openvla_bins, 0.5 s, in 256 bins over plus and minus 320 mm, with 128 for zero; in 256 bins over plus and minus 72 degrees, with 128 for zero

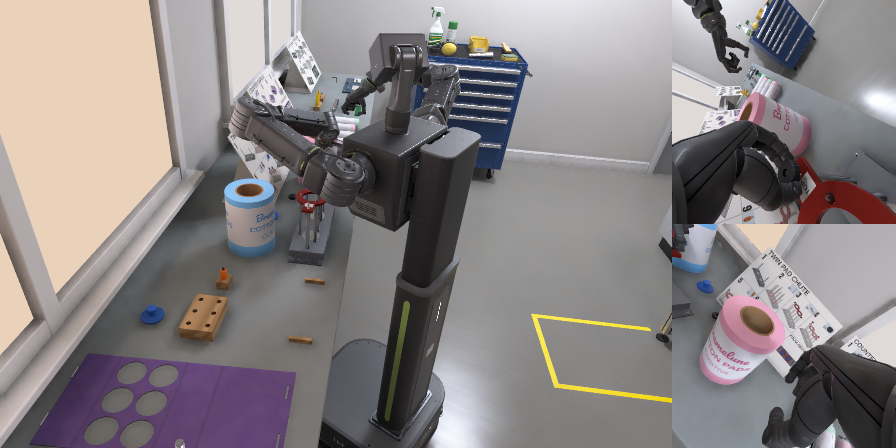R 70 -430 1929, -5 84 54, -100 -1 -8, 20, tips 14 16 91, 14 61 91, 5 36 62, -9 33 56, -18 33 50. L -49 -208 1665, -29 78 55, -20 52 -83, 22, tips 13 -22 104, 20 -57 105, 5 -57 105, -9 -36 47, -18 -35 42. Base. Camera 1735, 5 -84 -55

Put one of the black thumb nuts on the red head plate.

128 128 128 128 128 128 65 128 128 128 128 128 128 128 128 128 128 128 128 128 128 128 128 128 128 127 137 134 91 128 134 129 128 124 129 128 125 129 128 128 128 128 128 128 128 128 128
